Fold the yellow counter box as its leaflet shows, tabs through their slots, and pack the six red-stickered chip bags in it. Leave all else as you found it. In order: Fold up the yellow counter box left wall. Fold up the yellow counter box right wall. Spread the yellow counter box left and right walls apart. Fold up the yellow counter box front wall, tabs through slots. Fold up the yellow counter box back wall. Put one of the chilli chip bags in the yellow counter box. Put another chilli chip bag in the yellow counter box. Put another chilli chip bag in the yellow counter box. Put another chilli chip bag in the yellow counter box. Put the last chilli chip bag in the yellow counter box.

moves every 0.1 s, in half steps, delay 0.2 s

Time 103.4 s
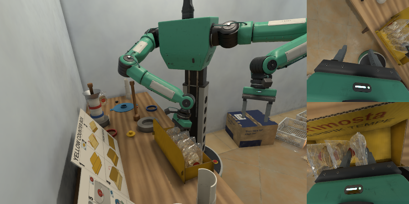C524 R519638432471595489464500593044e462544477 L596594399485595474413500549069e688515445

hold
hold
hold
R500468502500500500507
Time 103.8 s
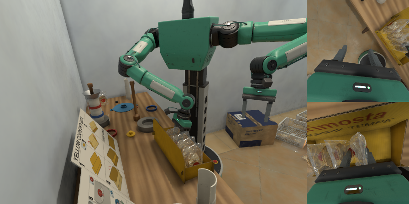C524 R519638432471595489464500593044e462544477 L596594399485595474413500549069e688515445

R500436504500500500516
R498408502
R498398504502502498500
R495402510513506489500
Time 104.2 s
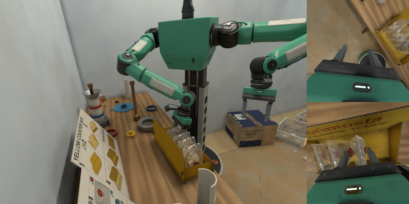C524 R519629432471595489464500593060e459537477 L596594399485595474413500549069e688515445

R489414521527512478504
R484424527536516471500
R484432531542518467503
R480440535545518463500
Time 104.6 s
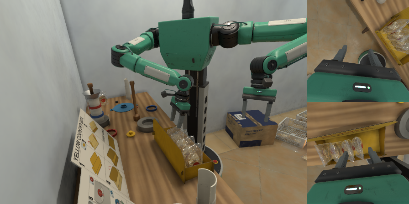C524 R518610434481598502469492595064e450529480 L596594399485595474413500549069e688515445

R477444542542518465500
R460450553528514472500
R438454565513508481503
R423464580503504488500
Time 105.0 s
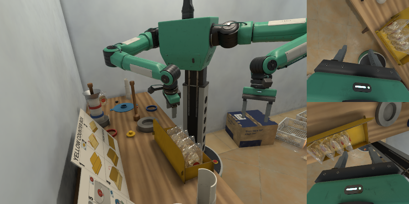C524 R513597442507595532476471593067e438531488 L596594399485595474413500549069e688515445

R416472586499504490500
R414476588499504490500
R414478586499502490500
R414478586499502490500
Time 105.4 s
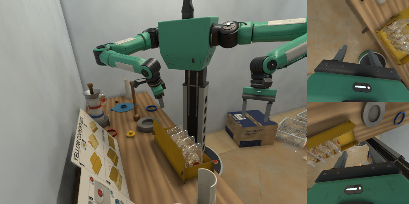C524 R497590458518593533477472593070e419530507 L596594399485595474413500549069e688515445

R412478588497504490503
R412478588497504490500e445484628
R414478588499502490500e455480629
R414478586499502490500
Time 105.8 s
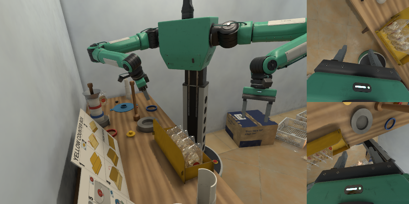C524 R479585476525592530477475594073e404528534 L596594399485595474413500549069e688515445

R414482586497502490503
R414488586497504492500
R416492586499504492500
R418498586499502490500
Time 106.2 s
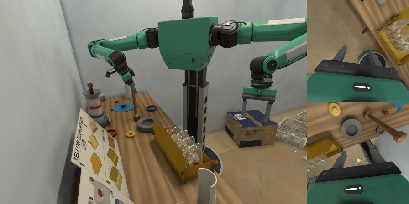C524 R461581494533590528477479595076e399525564 L596594399485595474413500549069e688514445

R418504584497502492500
R416510584494502502500
R416516582493500513500
R414524582490500523500
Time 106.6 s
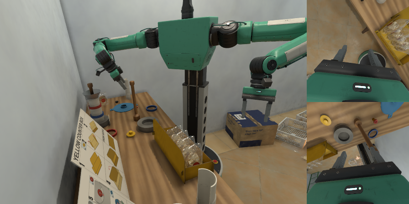C524 R443581511538589525478483596076e401523591 L596594399485595474413500549069e688514445

R413530580488500529500
R413534580488498533500
R413538580486498533500
R413546580486498533500
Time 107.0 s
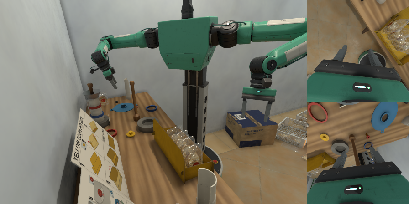C524 R424587528523596518480487597076e410519613 L596594399485595474413500549069e688515445

R415550578486498533500e552482579
R415552578486498533500e551486567
R415552578486500533500e553486564
R415550578486500533500e548480553
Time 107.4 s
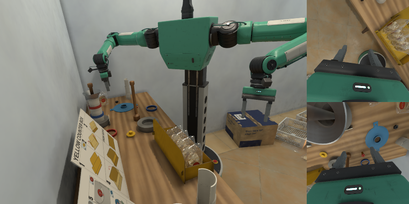C524 R405597545500600508482492598076e421514630 L596594399485595474413500549069e688515445

R415552578486498533500
R415550578486498533500
R423548574486500531500
R451530546491500521500
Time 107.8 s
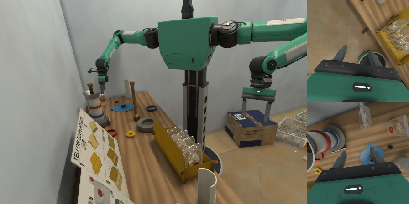C524 R387608561476597499482497598076e430510639 L596594399485595473413500549069e688515445

R483510515
R498498500498500502500
hold
R502498500
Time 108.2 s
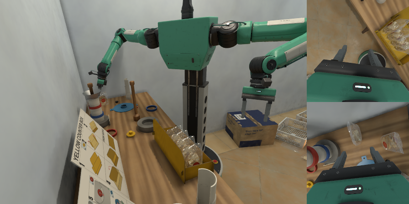C524 R378614569465593494482500598076e432509641 L596594399485595473413500549069e688515444

hold
hold
R502500500
R504500498
hold
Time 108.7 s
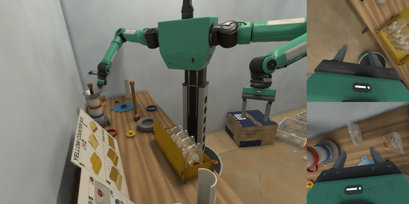C524 R378614569465593493482500598076e432509641 L596594399485595473413500549069e688515445

R502498500
hold
hold
R468526496500498500500
R435556489
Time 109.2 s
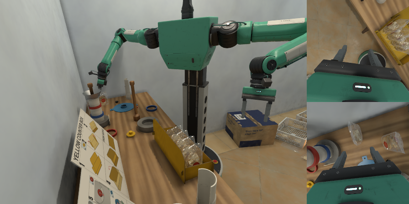C524 R379614569465593493482500598076e432509641 L596594399485595474413500549069e688515445

R431580487500498500500
R445586490500498500497
R464578495500498502497
R476564498500500502460
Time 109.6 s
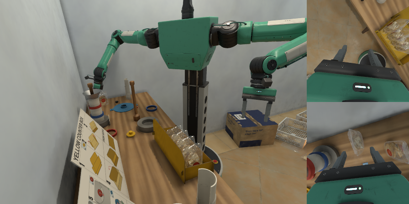C524 R367627566465594493480500598076e420514629 L596594399485595474413500549069e688515444

R488538501500500500460
R496514500500500500475
hold
hold
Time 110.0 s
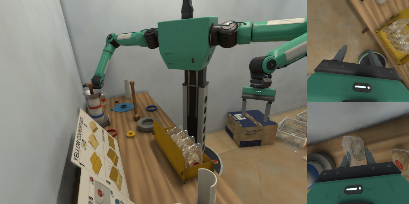C524 R362638566465593493480500598029e415518622 L596594399485595473413500549069e688515445

hold
hold
R502466500500500500497
R508430497500498498500e529482542
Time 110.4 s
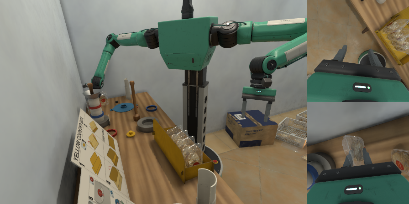C524 R362638566465593493480500598029e415518622 L596594399485595474413500549069e688515445

R531406486501490492497e538482551
R560402474507482483500e537482543
R574400465509478479497e530486534
R576402465508478477500e526490528
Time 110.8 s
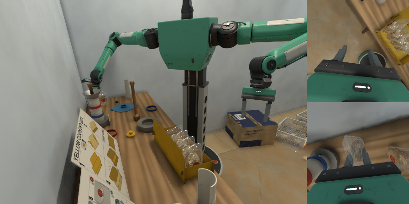C524 R368621563471595493474499596026e422514632 L596594400485595473413500549069e688515445

R576400465508478477497e519494519
R576400465508478477500e511496509
R576402465508478475497e504502506
R576400467508476475500e498504496
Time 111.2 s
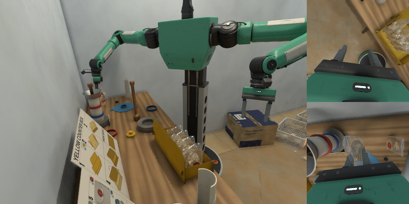C524 R384601555487599496458499591024e427512637 L596594399485595474413500549069e688515445

R576400467508476477497e491508493
R576402467508478477500
R573410459508478477497
R571426451509480479500
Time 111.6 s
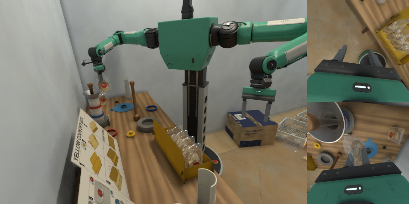C524 R400580548504600501444502583022e426513636 L596594399485595473413500549069e688515445

R563446433501488492497
R554468418490498507500
R549492402483506519497
R545510393480510525500
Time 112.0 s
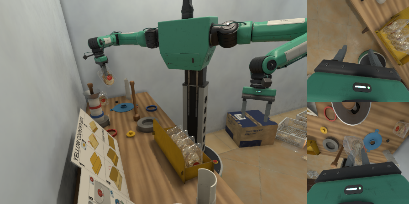C524 R413568535509600502436504577020e418515626 L596594399485595474413500549069e688515445

R542520385478510528497
R540524381476510530500
R542524383476512530497
R546522386476512528500e453522377
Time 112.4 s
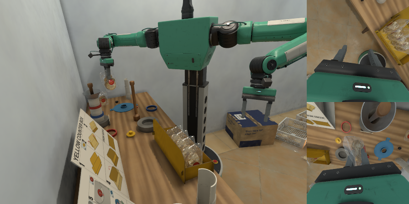C524 R421572511488599487441503581019e408518609 L596594399485595473413500549069e688515445

R551520394476512528497
R557516400476510530500
R566516407478510528500
R572512415480510523500
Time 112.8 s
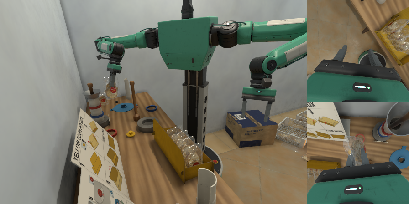C524 R432576488467591474448506585019e399524580 L596594399485595474413500549069e688515445

R581512424489508511500
R589512432500504500497e521526350
R596512441506502494500
R602510447505502492500e545520365
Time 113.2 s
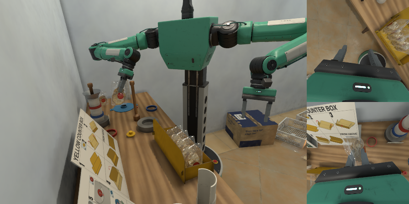C524 R449579471457585469452508587018e401532548 L596594399485595474413500549069e688515445

R611510454505502492500e549486364
R615508460505502492500e557454364
R618504464505502492500e565448371
R618504466505502492500e576456380
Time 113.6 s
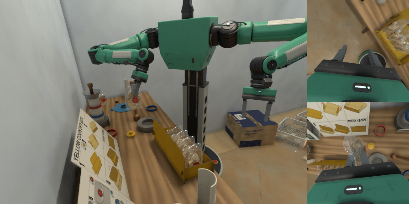C524 R472582460462588474454506589018e411529518 L596594399485595474413500549069e688514445

R618506466507502491500e582464390
R618506466505504492500
R616508468505504490500e592494413
R608512470505502490500e585490428
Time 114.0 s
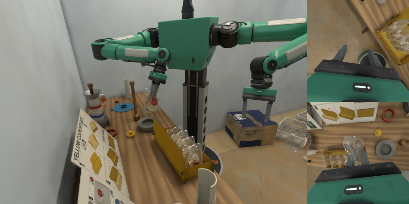C524 R497583452466592479456504590018e429523494 L596594399485595474413500549069e688515445

R583528482506502494500e570504447
R554548496504504496500
R517574513502506498500
R490592525502506502500
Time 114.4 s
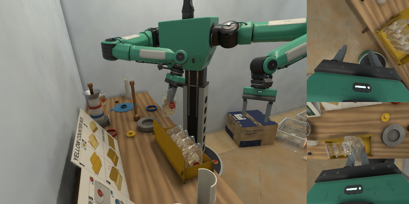C524 R516590447469594484459502591018e444524483 L597594399485595474413500549069e688515445

R470604534502506504497
R466602536500506504500
R478564526500504502500
R493522511
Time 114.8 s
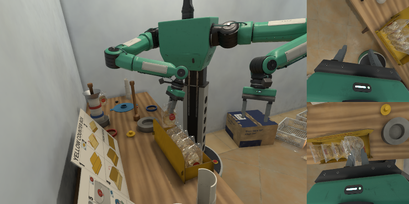C524 R511611453467593487463500593018e443536485 L596594399485595474413500549069e688515445

hold
hold
hold
hold
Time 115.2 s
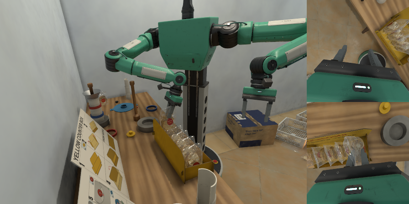C524 R511614454466593487464500593018e443537485 L596594399485595474413500549069e688515445

hold
hold
R498498504
R498496506
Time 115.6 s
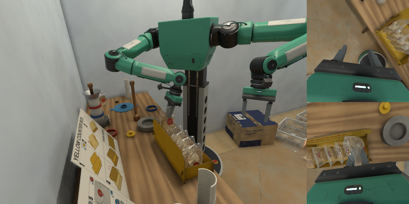C524 R511614454466593487464500593018e443537486 L596594399485595474413500549069e688515445

hold
hold
hold
R498544504
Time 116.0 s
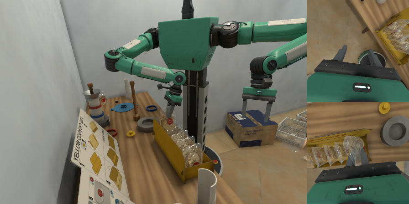C524 R510613454466593487464500593018e443537486 L596594399485595474413500549069e688515445

R497586508
R497596514
R497580514
R497562512
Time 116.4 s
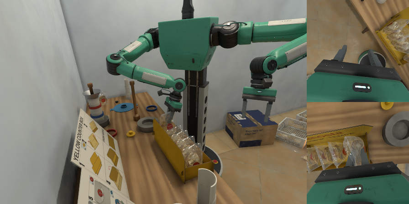C524 R510627455466593487464500593018e445545487 L596594399485595474413500549069e688515445

R499542508
R500520504
R500508504500500500526
hold
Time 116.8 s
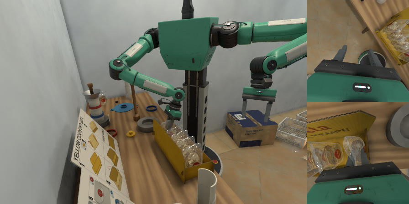C524 R510637456466593487464500593018e446550488 L596594399485595474413500549069e688515445

hold
hold
hold
hold
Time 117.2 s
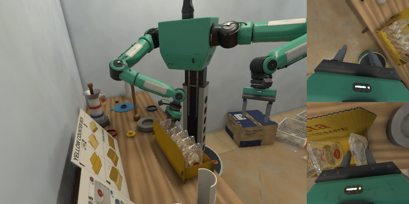C524 R510638456466593487464500593044e446550488 L596594399485595474413500549069e688515445

R498468502500500500508
R498436502500500500516
R500408502
R498396502
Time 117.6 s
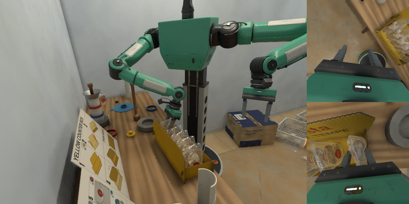C524 R509633456466593487464500593044e446549488 L596594399485595474413500549069e688515445

R494388502
R488390507500502498505
R473412512497510488500
R453442519494520478500
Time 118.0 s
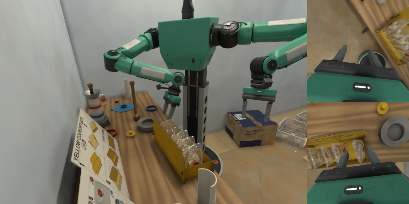C524 R509609457467593487464500593061e440534487 L596594399485595474413500549069e688515445

R434472527492530467500
R422492530489536459500
R416504532489540457503
R414508532489540455504
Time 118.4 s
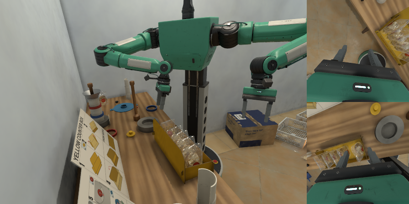C524 R496601461486598486485512598061e420532506 L596594399485595474413500549069e688515445

R412508532489538455500
R412506532489538457500
R414506534489540457500
R416506536489540455500
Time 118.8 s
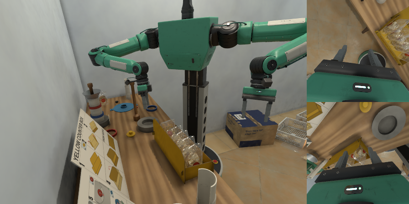C524 R477603467513597478518519596065e403537543 L596594399485595474413500549069e688515445

R419506540489540455500
R421506544489538457504
R423506548489538457500
R426506553489534463500
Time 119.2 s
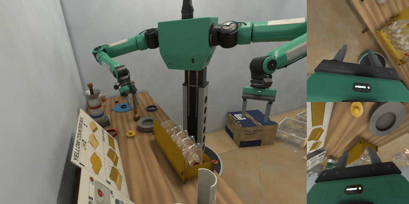C524 R460604475535586464551515585069e401536577 L596594399485595474413500549069e688515445

R420510566495520492500
R415516580506504524500
R418520590511494537500
R421520598511492541503
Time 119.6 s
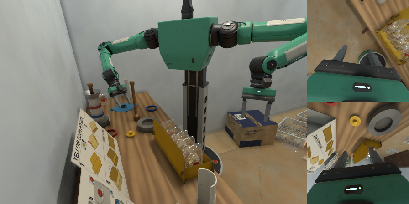C524 R442607489535582456564513576069e405529599 L596594399485595474413500549069e688515445

R425520606511492541500
R430520611513492541503
R434520615513492541500
R436518615511492539500
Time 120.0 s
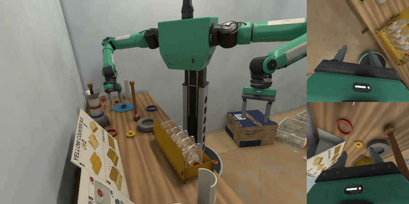C524 R426611511511593464554525580074e411521615 L596594399485595474413500549069e688515445

R436516615511492539500
R438512615513492541500e544462561
R440510617513494541500e546462555
R442506616511492539503e548458551
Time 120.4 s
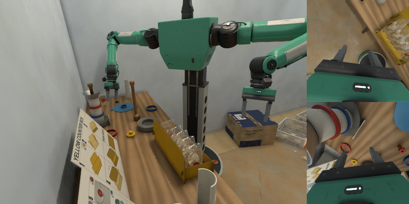C524 R412615535485595472540532586074e420511628 L596594399485595474413500549069e688515445

R448504620516478529500e547448543
R452500622523464518500e547444537
R454498622527456512500e537440519
R458496621529454510500
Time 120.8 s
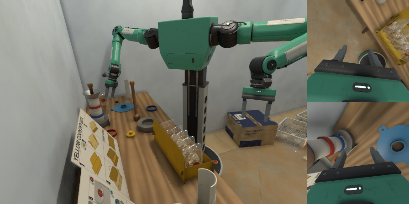C524 R401616560469593479519528594077e430501638 L596594399485595474413500549069e688515445

R461494625529454508500
R461490625531452508500
R463488625531452508500
R465488625529452508500
